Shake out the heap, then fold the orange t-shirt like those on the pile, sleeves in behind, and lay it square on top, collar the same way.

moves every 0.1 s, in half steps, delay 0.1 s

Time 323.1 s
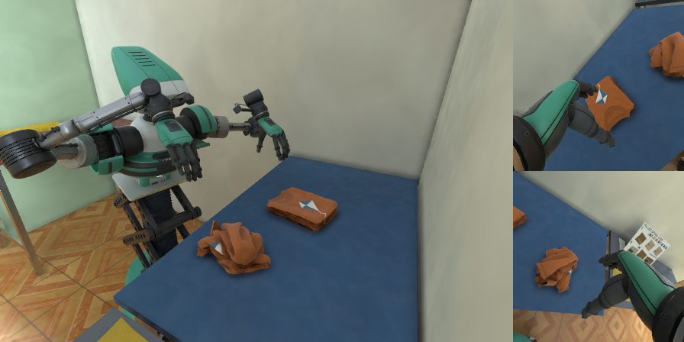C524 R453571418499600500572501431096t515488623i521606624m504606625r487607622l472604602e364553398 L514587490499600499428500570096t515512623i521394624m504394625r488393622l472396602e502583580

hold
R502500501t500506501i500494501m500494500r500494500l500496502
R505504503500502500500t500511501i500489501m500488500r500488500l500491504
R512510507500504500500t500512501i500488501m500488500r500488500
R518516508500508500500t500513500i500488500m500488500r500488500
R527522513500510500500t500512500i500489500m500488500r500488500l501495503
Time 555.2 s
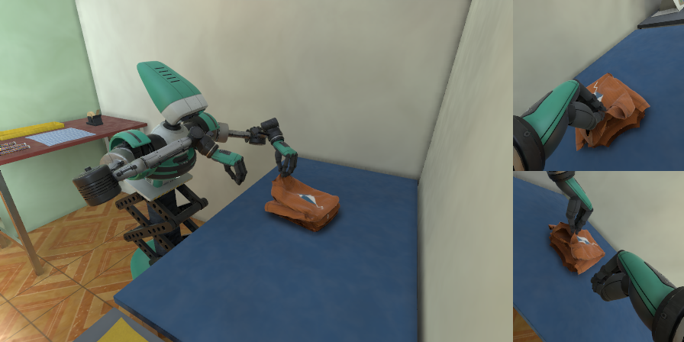C524 R486605470526597497596474487000t514539623i521548625m504549625r488551621l472553609e391582415 L529609492494596474433516573000t514459623i522452625m504453626r487453622l472451609e503602599

L521474487510506519500
L521474487508508518500
L523474483508508518500
L526476482509506516500t504480492i498514494m501507496
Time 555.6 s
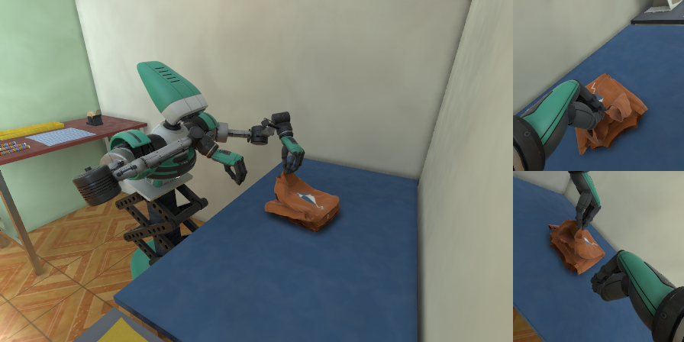C524 R486605470526597497596474487000t514539623i521548625m504549625r488551621l472553609e391582415 L532604489482596480436504577000t514459623i522452625m504453626r487453622l472451609e505599592

L527476480509506516500
L526478482507506516500t504483493i498513494
L523480483505504512500t505480492i500515494
L518484487504504509500t504481492i498513494
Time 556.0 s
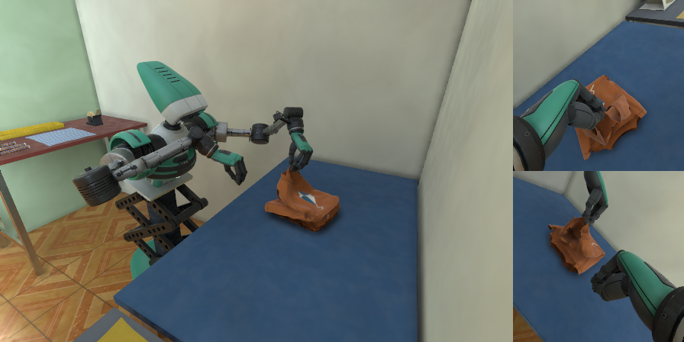C524 R486605470526597497596474487000t514539623i521548625m504549625r488551621l472553609e391582415 L538599485469594487440491579000t515459623i523453624m505453626r487453622l472451609e506592578

L514488492503502506500t503478489i496513493m500508495
L507492495502502505500t503482492i497512494m500507496
Lt503483493
L500498500
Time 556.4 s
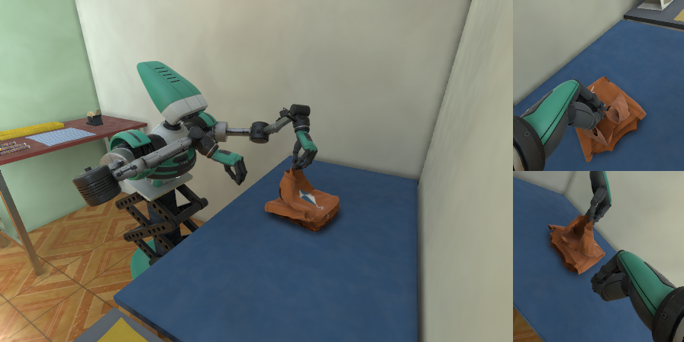C524 R486605470526597497596474487000t514539623i521548625m504549625r488551621l472553609e391582414 L539598484465593489441487580000t515459623i524453625m504453625r487453622l472451609e505589574

Li496512495
hold
hold
hold
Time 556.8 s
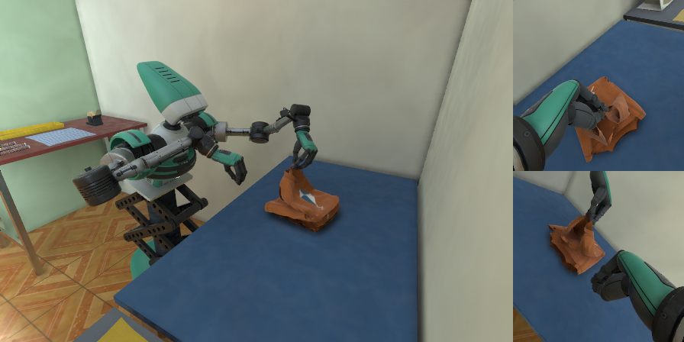C524 R486605470526597497596474487000t514539623i521548625m504549625r488551621l472553609e391582414 L539598484465593489441487580000t516459623i526454624m504454625r487453622l472451609e505589574

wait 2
Rt503504499i501506502m500501500
Rt523514495i504531505m500512505r499506502l500501500
Rt541526485i506563496m499551507r496531506l494513502
Rt543538471i504577478m500580493r495563498l487536498
Rt524544461i502564468m501580476r497575482l487555485
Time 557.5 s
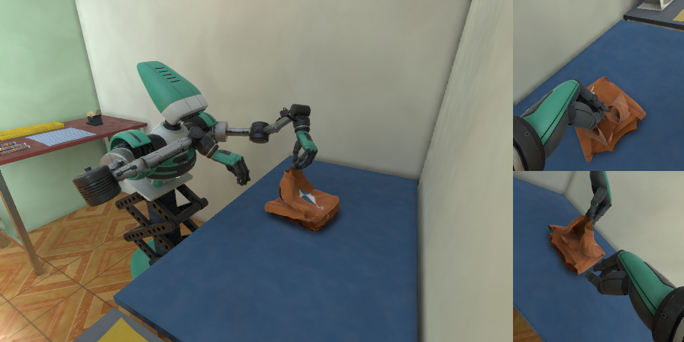C524 R486605470526597497596474487016t546557615i526593628m503583633r485571627l469561611e391582415 L539598484465593489441487580000t516459623i526454624m504454625r487453622l472451609e505589574

Rt502539464m502549475r499558473l493552476
Rt493525476
Rt496510489i498500500m500504496r500511490l501511490
Rt498496504i493478518m499478514r500495504l500501498
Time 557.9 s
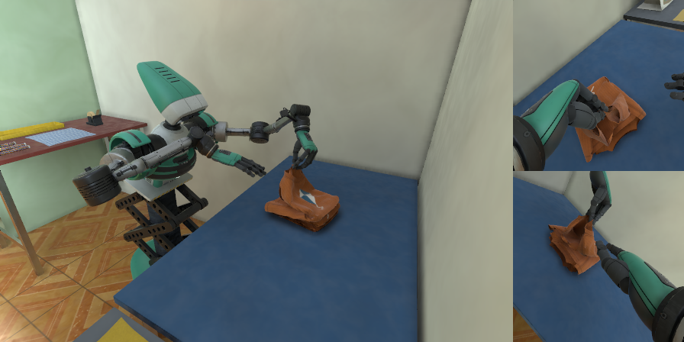C524 R486605470526597497596474487028t558602574i527643598m505648608r482641602l459619589e391582414 L539598484465593489441487580000t516459623i526454624m504454625r487453622l472451609e505589574

Rt496479513i490445529m499431516r502451520l503479513
Rt485465514i492421521m501404482r506409500l511439511
Rt472456503i497435506m503426454r507413460l517424481
Rt473463495i500466497m502467457r505452448l514445462
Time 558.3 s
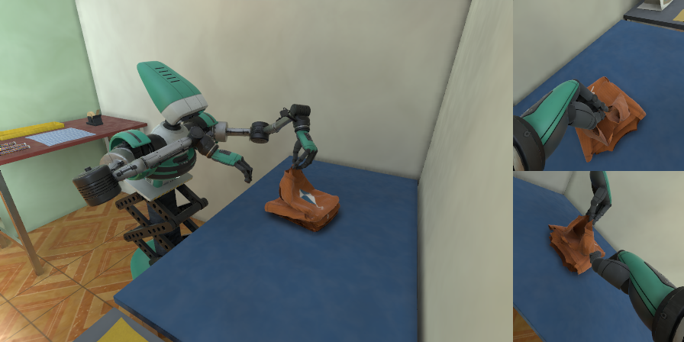C524 R486605470526597497596474487000t542570587i516563628m505550598r488551601l469557598e391582414 L539598484465593489441487580000t516459623i526454624m504454625r487453622l472451609e505589574

Rt481476495i500490498m501494481r502489466l509481463
Rt489488497m500498493
Rt497497499m500500495r500500496l501501493
R502500501t498498498i501495498
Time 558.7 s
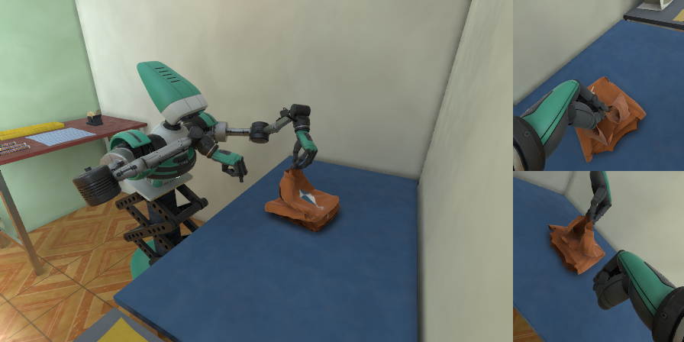C524 R486605470526597497596474487000t522545582i516553626m506543576r490540567l477539560e391582415 L539598484465593489441487580000t516459623i526454624m504454625r487453622l472451609e505589574

R504502500498502499500 L500498500
R511504501498504495500 L501496498502500501500
R516508500498504492500i500497499 L504492497
R525512500499506490500 L505490496
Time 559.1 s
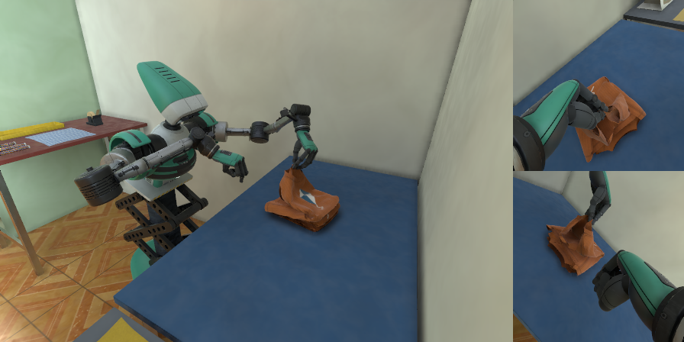C524 R488606470529596495595471485000t522544580i517548624m506544574r490540566l478539559e393583415 L540597484465593490441486580000t516459623i526454624m504454625r487453622l472451609e505588573

R530516500498508487500 L506488497
R536518501498508483500i500499500 L507486495502502501500
R537520500496508482500e522510505 L507484495
R538522498496510482500i500501500 L508484493502500501500
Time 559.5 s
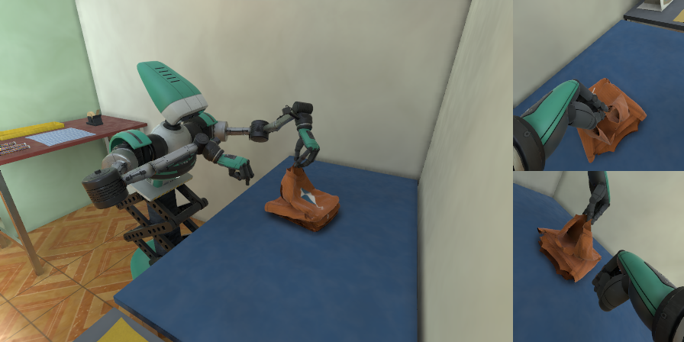C524 R495610470537592492590462481000t522544580i518546624m506544574r490540566l478539559e397585416 L541595483464593491442485580000t516459623i526454624m504454625r487453622l472451609e504586570

R537520500496510482500i500502501 L508486493502500501500
R537522500497508485500 L508486493
R536524497498506487500i500500501 L508486493502500501500
R537524495499504490500i499500500 L510486494
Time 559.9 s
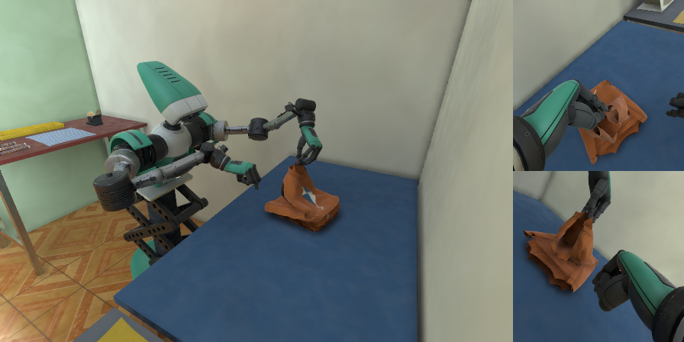C524 R503614469546588487585452477000t522544580i517548625m506544574r490540566l478539559e402589417 L543592481463593492442484580000t516459623i526454624m504454625r487453622l472451609e503582566

R537524495 L508484493
R537524495i500501500 L508486493
R534526496 L510486494
R530524496 L510488494
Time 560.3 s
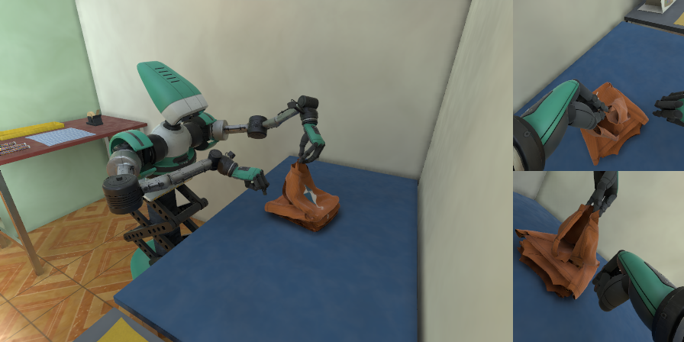C524 R510619468548587487583450476000t522544580i517548624m506544574r490540566l478539559e407592419 L545590480463593492442484580000t516459623i526454624m504454625r487453622l472451609e502579562

R525518496i500499500 L507488495
R518514496i500500501 L505490496
R513510498i500499500 L504494497
Ri500499500
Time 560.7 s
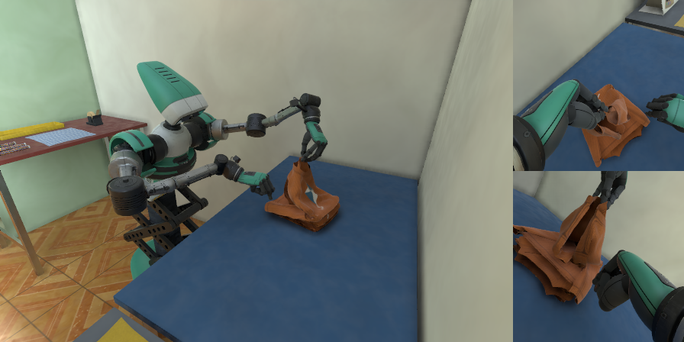C524 R514623468548587487583450476000t522544580i517547624m506544574r490540566l478539559e409593420 L546588479463593492442484580000t516459623i526454624m504454625r487453622l472451609e500576559

Ri500501500
R500498500i500501500
hold
hold
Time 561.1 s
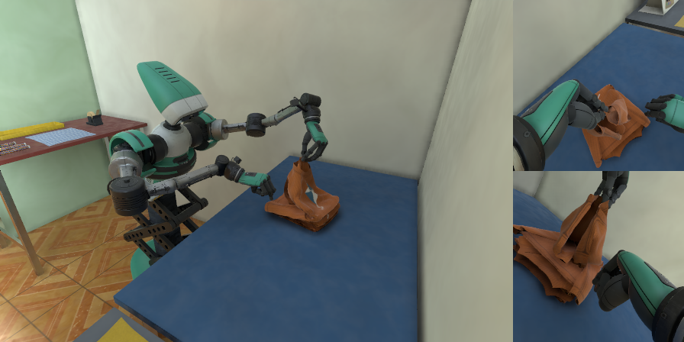C524 R515623467548587487583450476000t522544580i517548624m506544574r490540566l478539559e409594420 L546588479463593492442484580000t516459623i526454624m504454625r487453622l472451609e500576559

hold
R499502502
R501504503
R503510504
R506514506
R506516510
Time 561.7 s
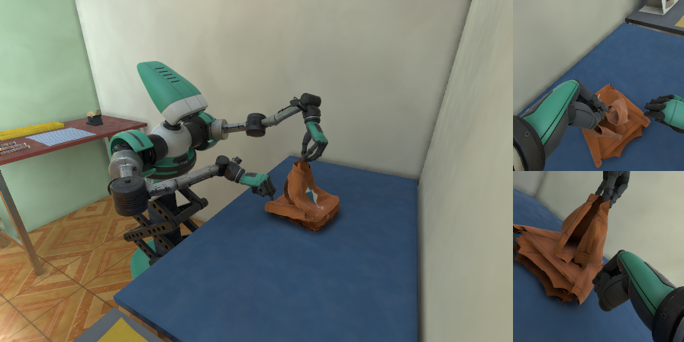C524 R515624468548587487583450476000t522544580i517548624m506544574r490540566l478539559e410594420 L546588479463593492442484580000t516459623i526454624m504454625r487453622l472451609e500576559

R507516513
R508514514
R510512515
R512508516 L500498500499502502500
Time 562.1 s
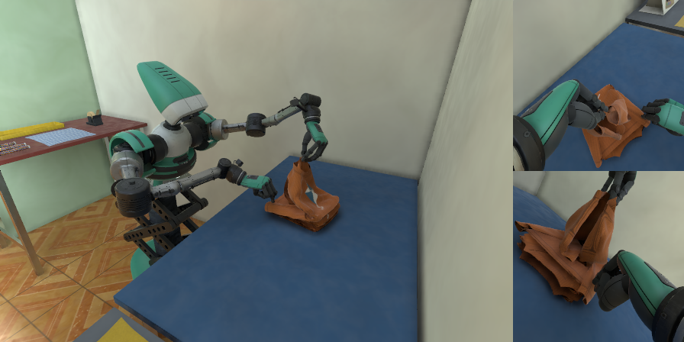C524 R517627470548587487583450476000t522544580i517548624m506544574r490540566l478539559e413596422 L546588479463593492442484580000t516459623i526454624m504454625r487453622l472451609e500576559

R511504517
R511500517 L499498502500500500500
R512498520
R513498518
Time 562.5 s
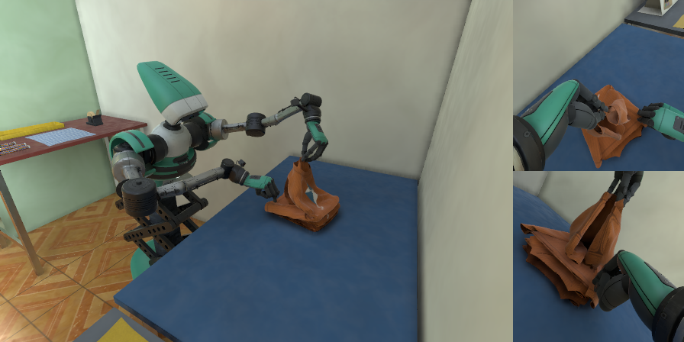C524 R519628473548587487583450477000t522544580i517548624m506544574r490540566l478539559e415597423 L547588479463593492443484580000t516459623i526454624m504454625r487453622l472451609e500576559

R513500518
R512500516
R509500516 L498498499
R507498513
